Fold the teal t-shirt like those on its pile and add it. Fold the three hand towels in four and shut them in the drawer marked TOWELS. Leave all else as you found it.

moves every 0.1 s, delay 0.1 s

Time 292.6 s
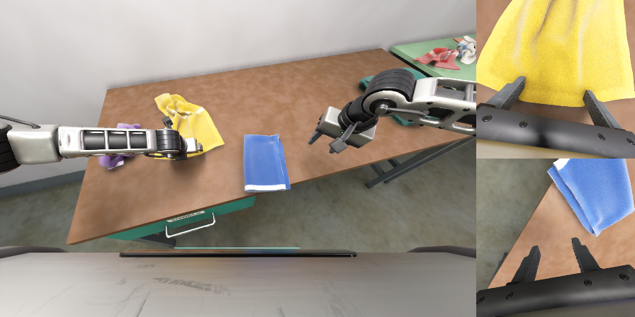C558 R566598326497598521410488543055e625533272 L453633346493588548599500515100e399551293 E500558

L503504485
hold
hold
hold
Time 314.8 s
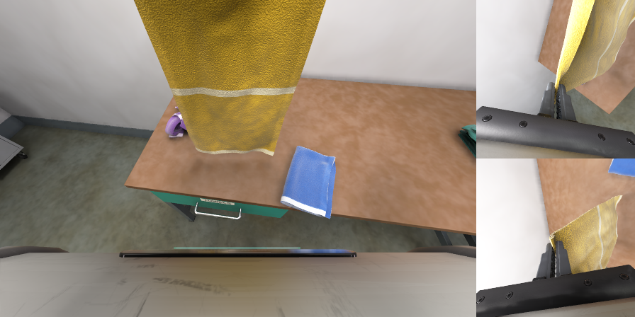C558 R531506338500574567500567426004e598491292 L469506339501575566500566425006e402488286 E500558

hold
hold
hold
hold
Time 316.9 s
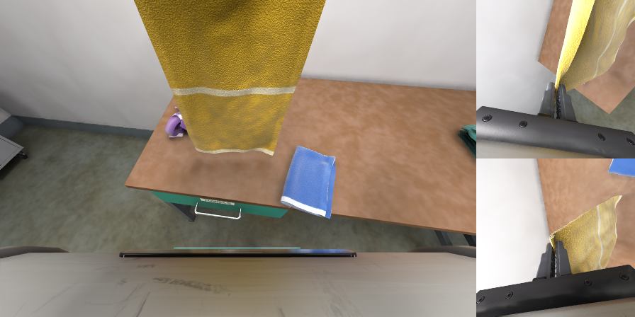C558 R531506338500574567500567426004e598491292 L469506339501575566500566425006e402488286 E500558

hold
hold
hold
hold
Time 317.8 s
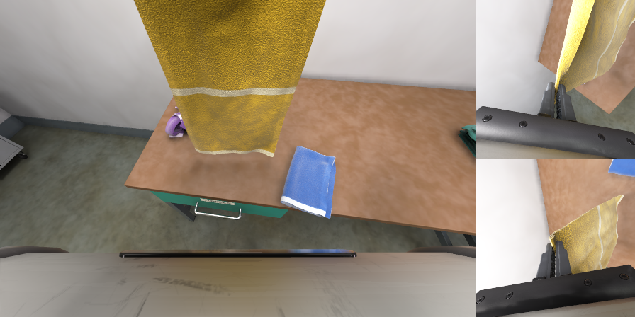C558 R531506338500574567500567426004e598491292 L469506338501575566500566425006e402488286 E500558

R500500474497500500500e504487487 L499500475497500501500
R500502469495500500500e505486485 L500502469496500500500
R500503467494500500500e504488486 L500504466494500500500
R501504466494500500500e504487485 L500504466493499500500
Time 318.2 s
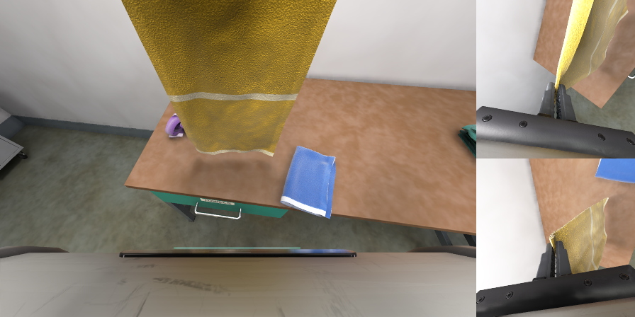C558 R531507327501578563499563422004e599487287 L469507327501578563499563422006e401486284 E500558

R500503468493500500500e503488487 L500502468493500500500
R500501471493500500500e501492491 L500501471493500500500
R500501478493500500500 L500501478493500500500
R500501485495500500500 L500501486495500500500
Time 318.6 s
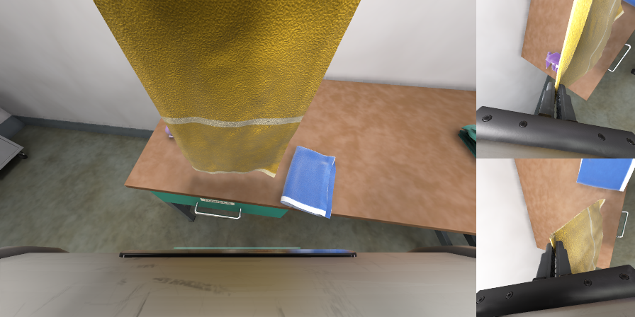C558 R531507314500583555499555417004e600482282 L469507314500584555500555416006e400484281 E500558

R500502496497500500500 L500502496497500500500
R500505508 L500506508
R500520534502500500500 L500520534502500500500e499510510
R500538557504500500500 L500538558505500500500e498520517
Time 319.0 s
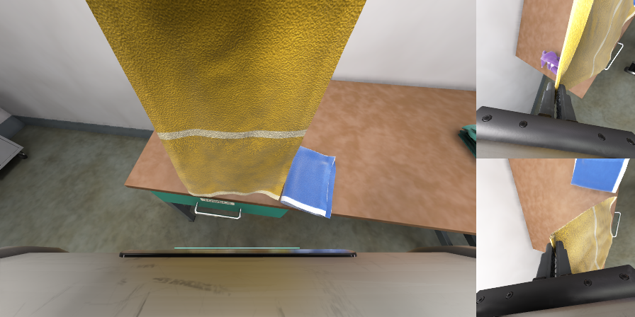C558 R531509314500585553499553415004e600482283 L469509315500585552500552415006e400484281 E500558

R500558570505500500500 L500558570506500500500e498530523
R500571572505500500500 L500571571505500500500e500536526
R500577569504500500500 L500577569e503538527
R500577566 L500577566502500500500
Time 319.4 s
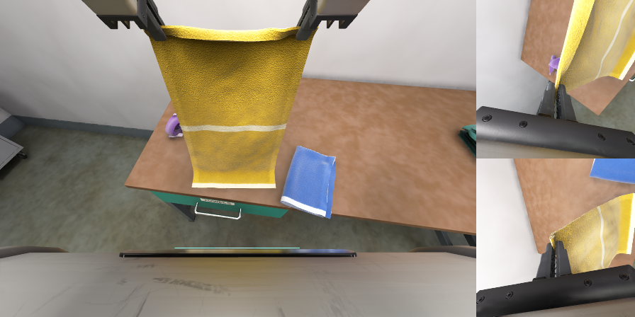C558 R531535343501582557499557418004e601495292 L469535343500582557500557418006e400495290 E500558

R499573563 L500573562501500500500
R500566559499500501500 L500567558499501500500
R500558552497500500500 L499558553498501500500
R500551546497499500500 L499551546497500500500
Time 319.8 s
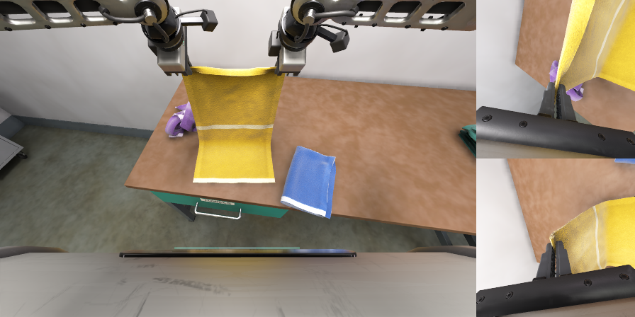C558 R532564368501583556499556417004e596512302 L469565369500583556500556417006e406511301 E500558

R500540538497499500500 L500540537497500500500
R501529529 L501529528498500500500
R500515516 L500515516
R499505505500500500500 L500505506
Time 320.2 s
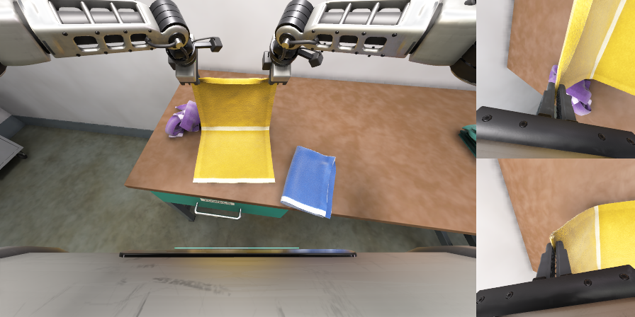C558 R532580383501585553500553415004e587522308 L469580383499585553500553415006e415521308 E500558

hold
hold
hold
hold
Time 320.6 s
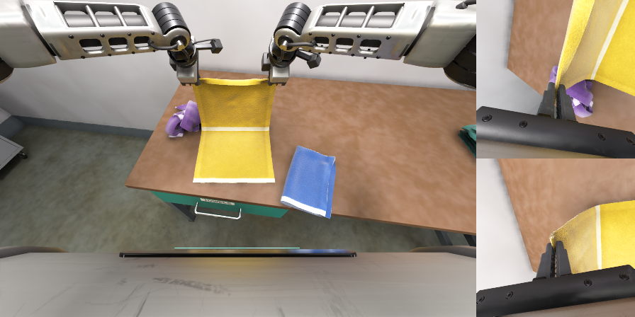C558 R532580383501585553500553415004e586523309 L469581384500585553500553415006e415522308 E500558

hold
hold
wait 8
R500501491499500501500 L500501491e495496497
R500503481 L500502480500501499500e489494494
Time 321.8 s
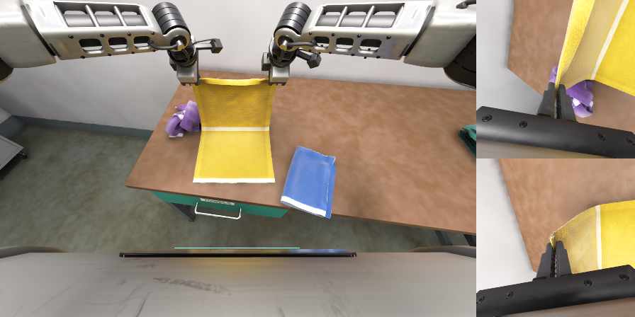C558 R532580383501585553499553415004e586523309 L469580384500585553500553415006e415522308 E500558

R501504471 L499504470e482497490
R500506464 L498506464
R499509461 L498509461
R500512461 L499511461499500500500
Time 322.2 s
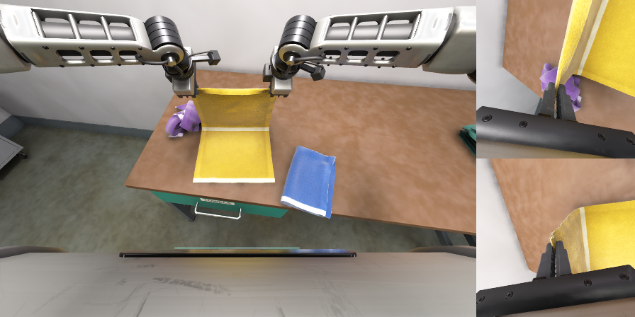C558 R531582370500585553499553415004e592522306 L469582370501584554499554416006e409520305 E500558

R500515462 L499515462
R500517464498500500500 L500518464
R500521465 L500521466499500500500
R500525467 L500524467498500500500
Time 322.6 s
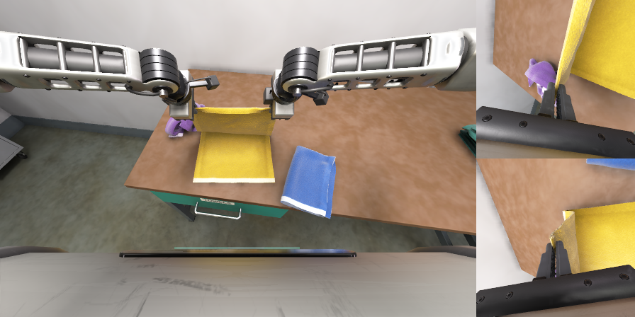C558 R531589354500585552499552415004e597525303 L469589354501585553499553415006e403523301 E500558

R500527469499500500500e502511498 L499527469e497511497
R500528471498500500500e500504500 L500528471e499512499
R500530473e499517499 L500530473498500500500
R500532474498500500500e500523498 L500532475
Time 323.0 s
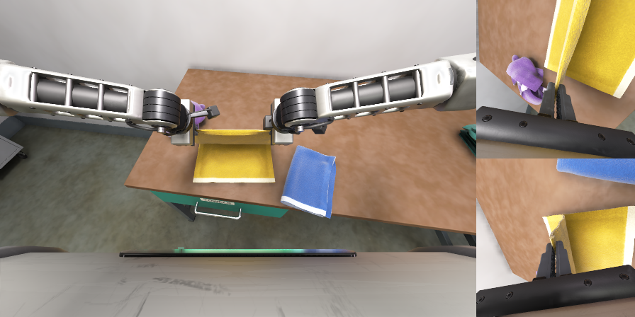C558 R531600341500586551499551414004e599529302 L468600341501586552499552414006e401528300 E500558

R501534476 L500534476
R500533477499500500500 L501533476499500500500
R500534478498500500500 L500534477498500500500
R500534479 L500534479498500500500
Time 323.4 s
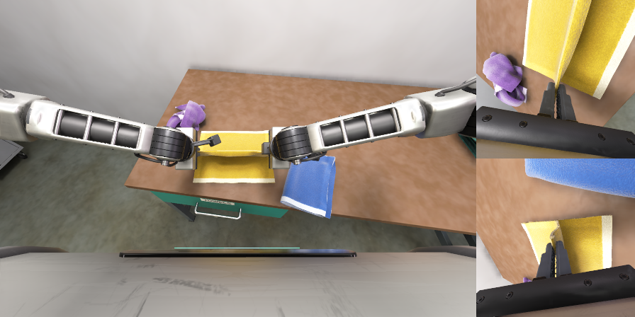C558 R531615331500587550499550413004e598539301 L468615331501587550500550413006e402537300 E500558

R500531482498500500500 L500531480498500500500
R500526483498500500500 L500525482e506514500
R500519486498500500500 L500519485498500500500e503511499
R500514488 L500513488e504509499
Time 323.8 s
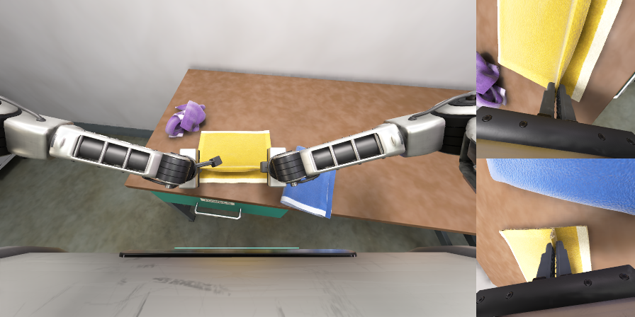C558 R531627323500588548499548412004e597548300 L468627323501588548499548412006e403545299 E500558

R500507493 L499508493e501505499
R500502498499500500500
L500500500
hold
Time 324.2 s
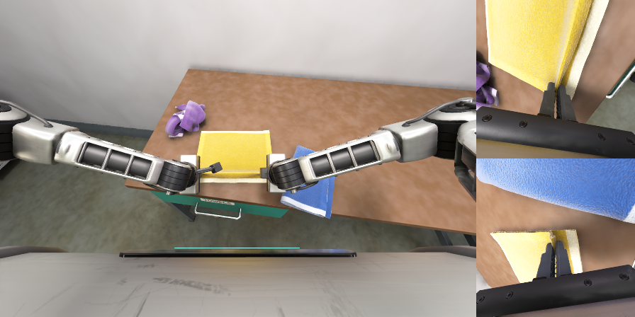C558 R531630321500588547499547412004e596550299 L468630320501588547499547412006e404547298 E500558

hold
hold
R501498495496500499523 L500498496496500501521
R501495491492500499530 L499496492492500501529
R500494490492500500500e500490503 L500494490491500501500
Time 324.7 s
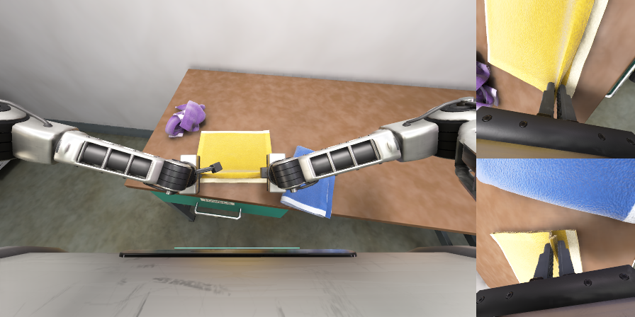C558 R531629320500589545499545411025e596550299 L468629320501589545499545411020e404547299 E500558

R499494490493500500508 L500494490492500500507
R499494490493500500500 L500493490493500500500
R500493491493500500500 L500493491494499500500
R500496494 L501496494496500500500
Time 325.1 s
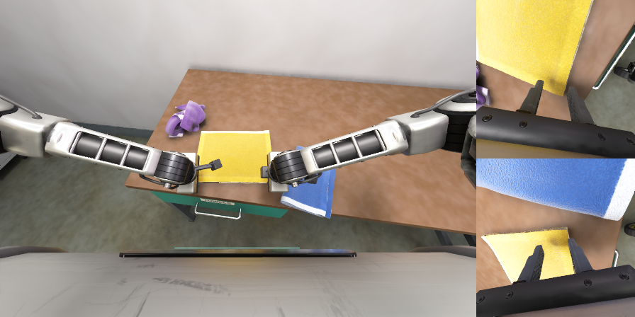C558 R531627316500594535499535406042e597546300 L468627316500594534499534406042e403543299 E500558

R500498498
hold
hold
R500486501498504501503 L497486501499496499503
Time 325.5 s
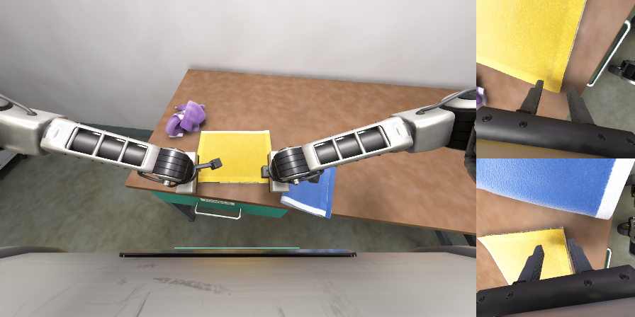C558 R531626314500595531499531405042e597545300 L468626314500595531499531405042e403542299 E500558

R498473501497508502504 L495473503498492497505
R496471500498512504500 L494470506497488496500
R494478499498515505500 L493476509497485495500
R492485501499517506500 L492483515498483494500
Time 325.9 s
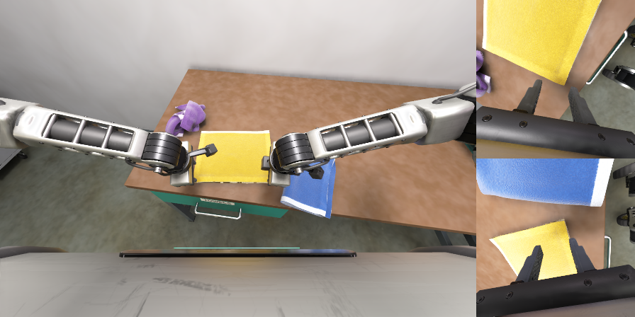C558 R530616314500596528485528405046e599542301 L466616316500596528513528405047e399538297 E500558

R489491502500517506500 L491489521499482493500
R486494502500517506500 L491492526499482493500
R484495503500518506500 L491494530499483494500e496495497
R481496504501518506500 L490495533499483494500e500495500
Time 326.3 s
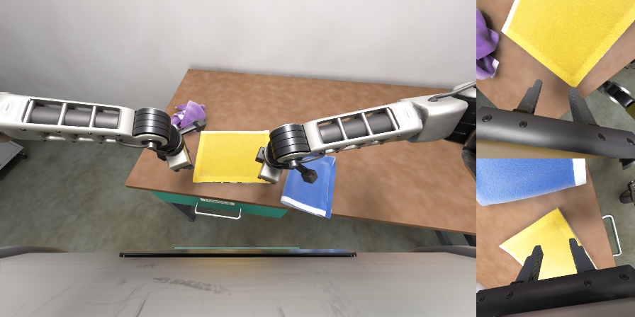C558 R525612315499596528459525412046e597543301 L462611325503597526540523411047e395535294 E500558

R479497504501517506500 L491495534499483494500e500495501
R478497504500517506500 L492496533499482493500
R477497504500517506500 L494497532500482493500
R476499503501517506500e478508507 L496499528500483494500
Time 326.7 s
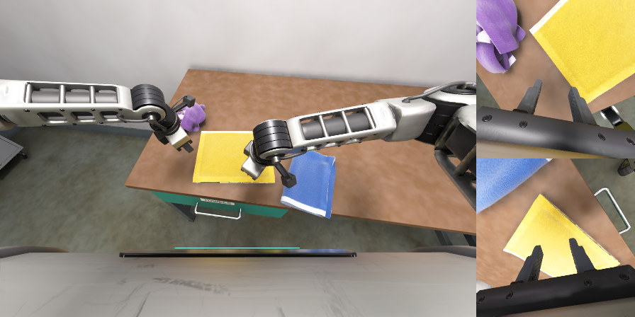C558 R516610317498596529436521426046e590547304 L459609340505597525564516425047e395534294 E500558

R475500504501517506500 L498499525499483494500
R473501504501517505500 L499500522500483494500
R472501504501517503500 L501502520501483494500
R469503504502517502500 L502504518501482494500
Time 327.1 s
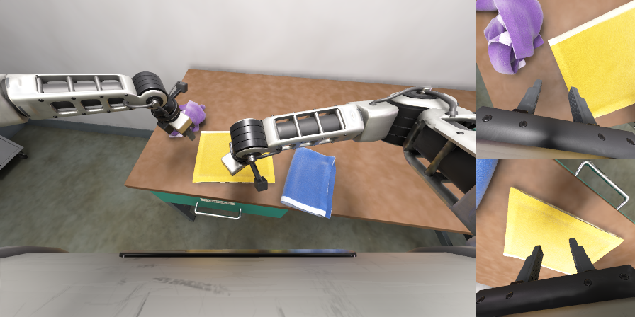C558 R505610319498595531418516445046e579551307 L458609350507596526582509443047e397535296 E500558

R466505504502517503500 L503505517501482493500
R463506504502517503500 L504508516501483493500
R460508505502517502500 L504509516501483494500
R457509505502517502500 L506511514501483494500
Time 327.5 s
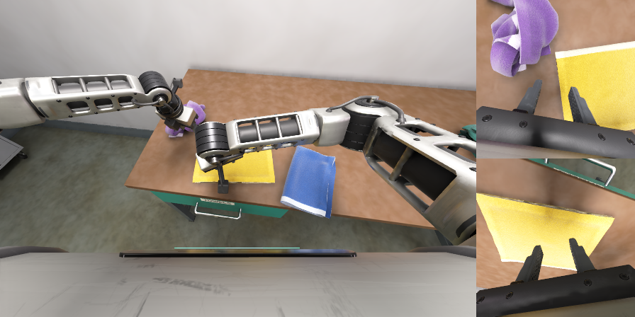C558 R490613321503594533406514468046e563556308 L460612357509595529594501466047e400538298 E500558

R456510504501517503500 L507511513501483494500
R458510504501515503500 L507512511501484494500
R463510503502513502500 L507511509501486495500
R470508503502510502500 L506509506501490496500
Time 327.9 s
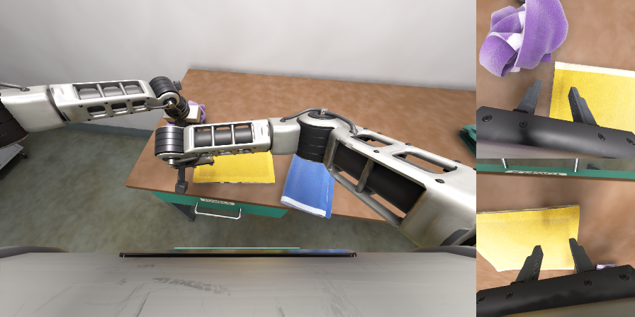C558 R472617323508594533401512492046e542560305 L462617362510594533599493490047e404543300 E500558

R478506502501507502500 L504506504500492497500
R489503501 L503504502
R496501500
hold
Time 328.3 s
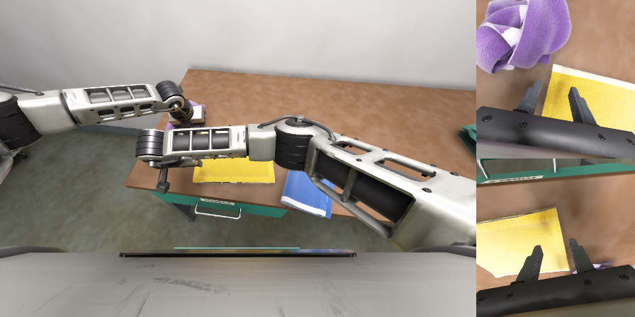C558 R464619323510594533401510501046e531560300 L464619364510594534599489500047e406545301 E500558

R500500500
R501501500 L499501500
R501508501 L501507500e502500501
R502515500 L502514500e505504502
R502518500501500499500 L503518500501500500500e505507501
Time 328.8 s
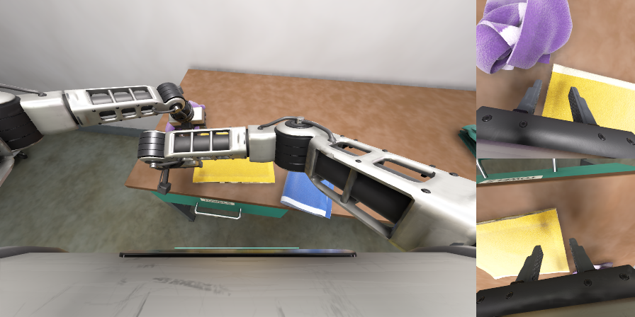C558 R464621323510594534401510500046e531561300 L465621364510594534599489499047e407546301 E500558

R503518500 L503519499
R502519499 L503518500
R502517501 L502517500
R501511500 L502511499
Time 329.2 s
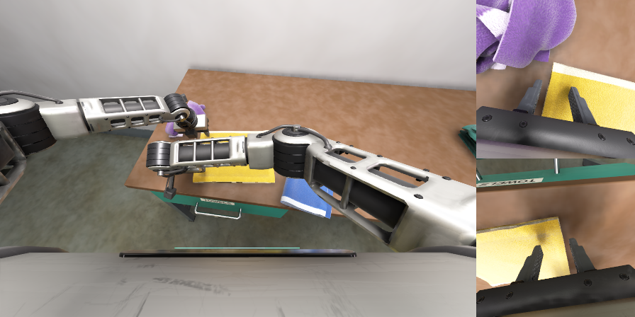C558 R465629323511593534401511501046e530564298 L466629364510593534599489499047e409549302 E500558

L501504500
hold
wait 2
R500501500 L500501500
L500502500
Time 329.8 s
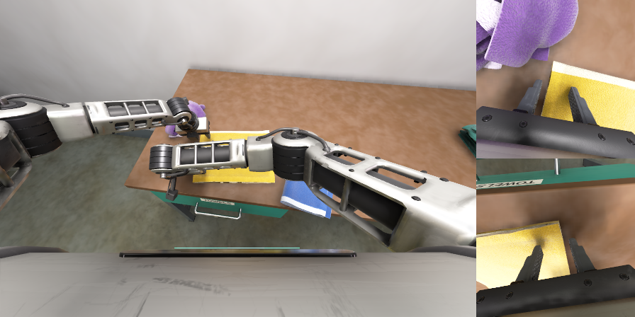C558 R466631323510593534401511500046e530565298 L466631364510593534599489499047e411551302 E500558

R500502500 L500503500
L500504500
R500501500 L500504500
R500501500 L500503500
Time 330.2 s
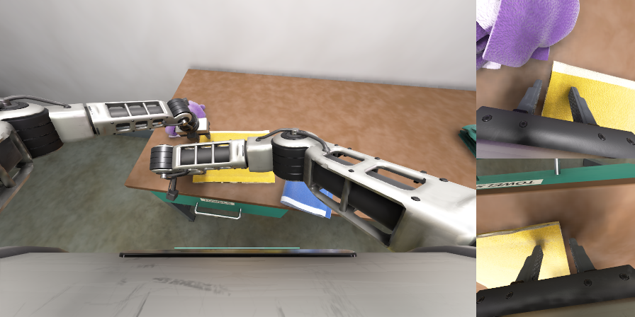C558 R466632323510593534401511500046e530565297 L466632364510593534599489499047e411551302 E500558

R500502500 L500503500
L500503500
L500504500
R500501500500501500494 L500504500500500500494
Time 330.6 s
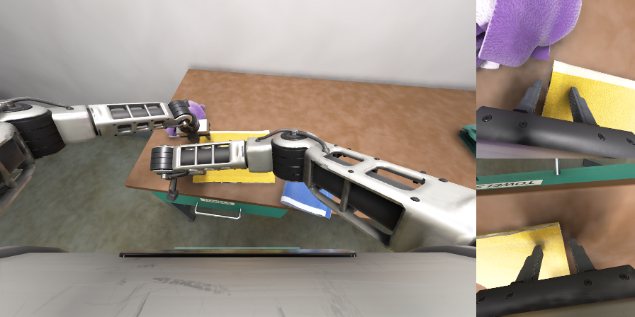C558 R466632323510593534401511500046e530565297 L466633364510593535599489499047e411552302 E500558

R501501500500501499500 L501503499500500499500
R503501501500500498489 L502503499500500498494
R504501501500500498500 L503503499
R504501501500500498494 L503503500499500498494
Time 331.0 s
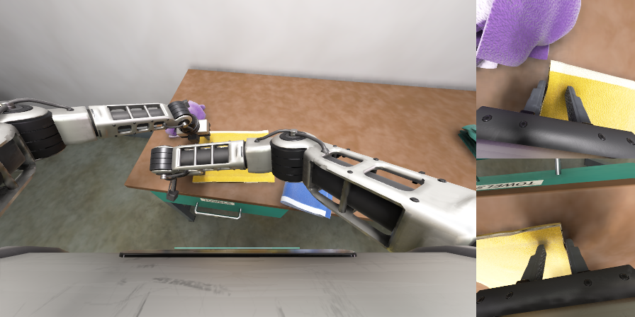C558 R466632323512593534401512501035e530565297 L467633364512593535599488499035e411552301 E500558

R504501500500500498500 L504503500499500498500
R503501500500500498494 L504503499500500498495
R503502500500500498500 L504503499500500498500
R503502500500500498495 L503503499499500498494
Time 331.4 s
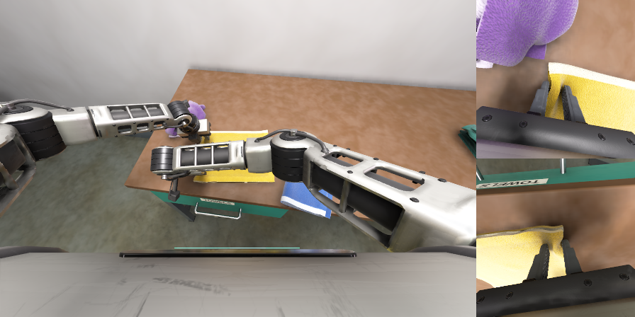C558 R468633324514593535401515501023e530565297 L468633364514593535599485499024e411553301 E500558

R503501500499500498500 L504503499499500498500
R503501500499500498494 L503503499499500498495
R504502501500500498500 L504503500
R504502501500500498493 L503503500500500499493
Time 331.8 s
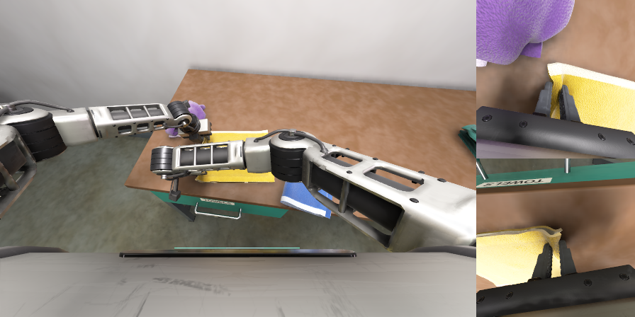C558 R469633323517592534402518501013e529565297 L469633364517592534598482499014e411553301 E500558

R504502500500500498493 L504503499500500498493
R504502500499500498500 L503503500500500498494
L502503500499500499494
R502503501 L501503500499500500495
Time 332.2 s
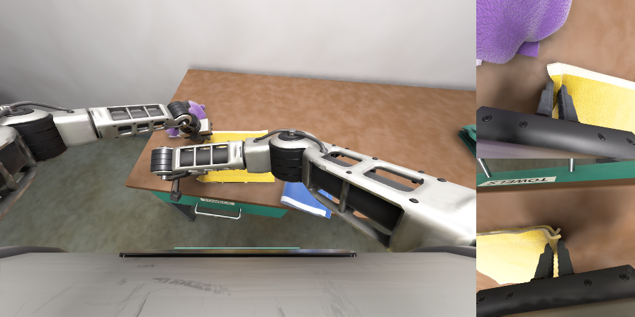C558 R470633323519592534402520501008e529565297 L471633364520592535598479499010e411554301 E500558

L501503500500500500495
L501503500500500500495
hold
hold
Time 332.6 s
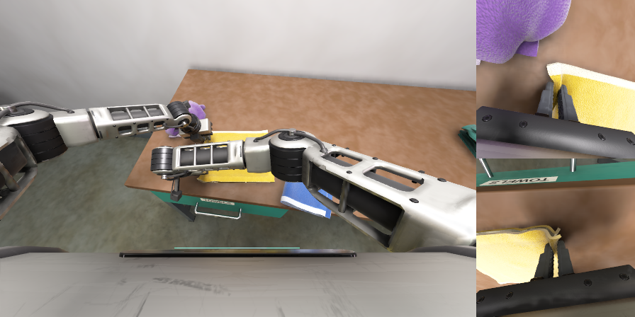C558 R470633324520592534402521501008e529565297 L471633364520592534598479499010e411554301 E500558

R502496500 L501496499
R504488500 L503487499
R507479500500500502500 L506478500500500501500
R509473500500500504500 L509472501500500502500
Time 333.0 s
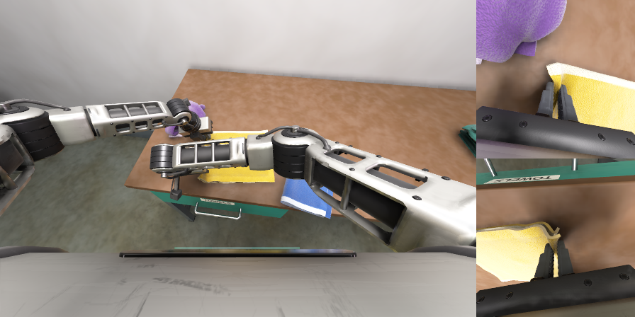C558 R471629323520592534402521501008e530564298 L472630363520592534598479499009e410552301 E500558

R513471500500500505500 L513470501500500503500
R516473500500500505500 L517472500499500504500
R520475501500500506500 L520475500500500505500
R523477500500500507500 L523477500500500505500
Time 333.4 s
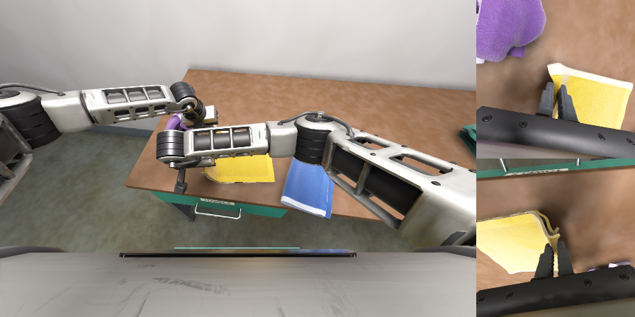C558 R477618323513593534401513501008e541561304 L478618364516593534599484499009e412547304 E500558

R525482500500500507500 L525481500500500504500
R527486500500501506500 L527485500500500504500
R529489501499500505500 L528489501500500504500e528492513
R530491501499500505500 L530492501500500504500
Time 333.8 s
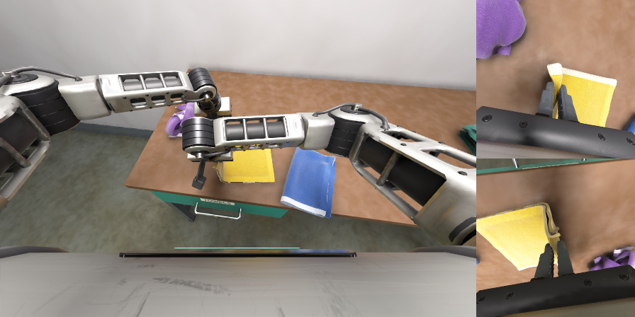C558 R488610323504594534400503501008e557559307 L488610363510594534599490499009e421544309 E500558

R531494500500500505500 L532494500500500504500
R531497499500500505500 L532496499500500503500
R531501500500500505500 L531500500500500503500
R531505500500500505500 L530505501500500503500
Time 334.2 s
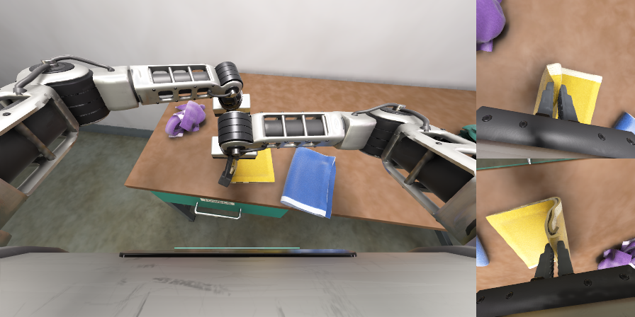C558 R502608323496594534400496501008e574559305 L502608363505594534600495500009e434542313 E500558

R530510500500500505500 L530510500501500504500
R529514500499500505500 L530513500501500503500
R528516500499500505500 L528516500500501503500
R527518500500500505500 L526518500500501503500
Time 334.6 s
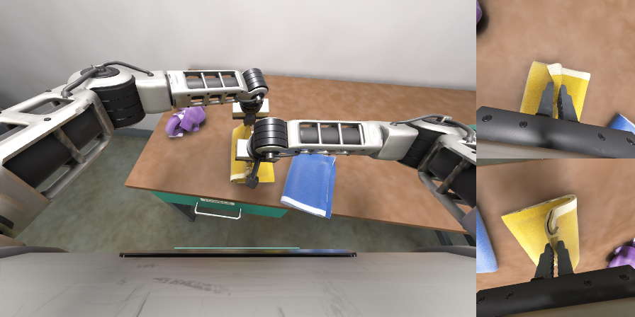C558 R514612323489593534401488501008e590559299 L514612363500594534600500500009e450544313 E500558

R525520500500500505500 L525520500500500503500
R523522500500500505500 L523522500501500503500
R518523500500500504500 L518522500501500503500
R513521500500500503500 L513520500
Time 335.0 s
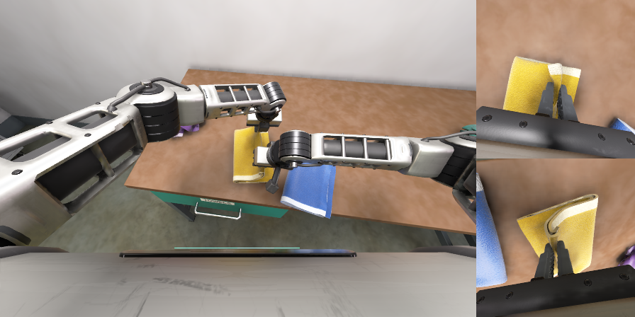C558 R525621323483592534402481501008e603560289 L525621363496594534600504499009e466549310 E500558

R507517500 L507517500
R504514500 L504514500500500500500
R502508500 L502508500
hold
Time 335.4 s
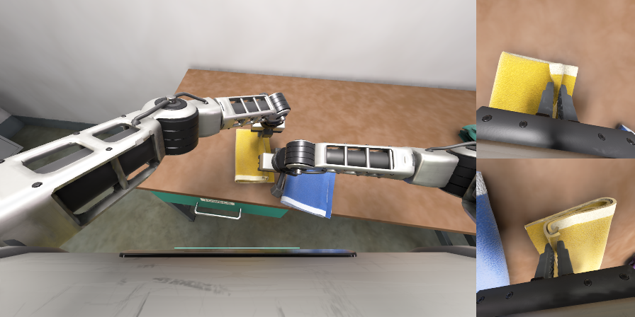C558 R528628323481592534402480501008e606562285 L528628363495594534600505499009e474553305 E500558

hold
hold
R502500500500500500514 L503499500499500499513
R505499500500500500530e504494500 L507498500499500498529
R508499500 L510498500500500497500
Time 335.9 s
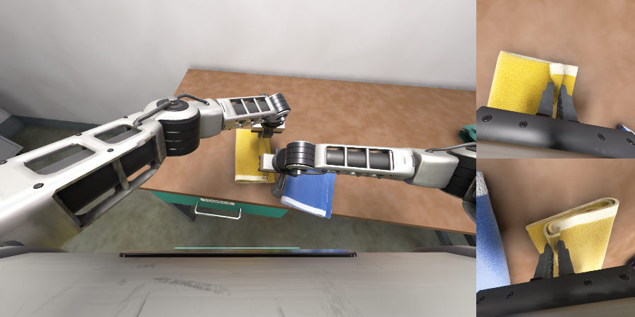C558 R528628323481592534402480501021e606562284 L528628363496594534600505499009e475553305 E500558

R509499500500500499515 L509499500500500496515
R509499500500500498500 L509499500500500495500
R509496501501500497500 L509497501500500495500
R507487501501500496500 L506488500500500496500
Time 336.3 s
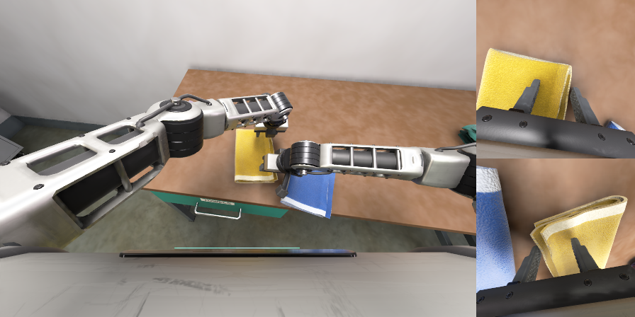C558 R532628323482592534402481501053e608560283 L532627363501594534600499499053e476553304 E500558

R503478500500500495500 L503478500500500496500
R502472500499499494500 L498472500500502497500
R504470500499497494500 L494470500500504498500
R512473500499496495500 L484473498501506500500
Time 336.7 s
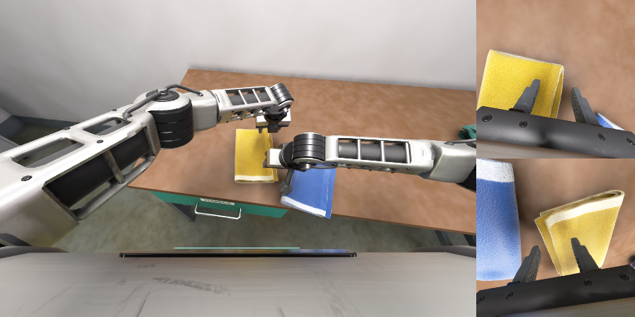C558 R534620323489593534401488500053e609557285 L534620363507594534600494498053e471550308 E500558

R520476501498495497500 L472477496501508501500
R526480501498494497500 L460480494501508502500
R528482501498494497500 L453482493500508503500
R528484501498494497500e518479485 L449485492500509503500
